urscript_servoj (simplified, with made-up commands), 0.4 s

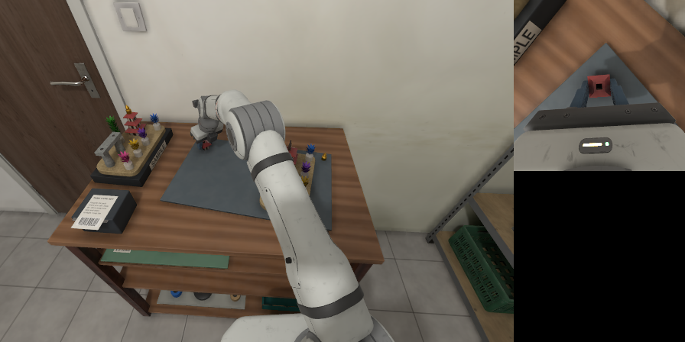R joints -22 57 60 11 40 -23, 784 318 32, 32 25 -91, 62 -78 0, 39. Torso joints 437. Camera 5 146 651, 71 -3 -71, -5 -100 0
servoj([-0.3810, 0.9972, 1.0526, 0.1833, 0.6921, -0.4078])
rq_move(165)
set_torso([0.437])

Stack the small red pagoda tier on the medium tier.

servoj([-0.3556, 0.8700, 1.1748, 0.1349, 0.6860, -0.2974])
rq_move(188)
